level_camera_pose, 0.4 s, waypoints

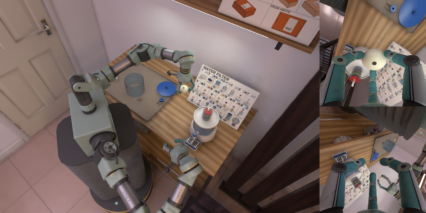R 49 968 454, -27 65 71, -23 -76 60, 40, tips 0 -28 147, 24 14 147, -24 14 147. L 129 962 833, 1 100 -1, -33 2 94, 55, tips 0 38 146, 27 -16 147, -32 -18 146. Base. Camera 1268, -1 81 59, 100 2 0
R512742363473565571477424560040t500500500i500500500m500500500 L532741458501600499467502594055t500500500i500500500m500500500 B500500500

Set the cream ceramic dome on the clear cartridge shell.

R514743362472564571477423560040t500499501m499500500 L534741457500600499467501594040t500491498i487507496m512506497 B551408503
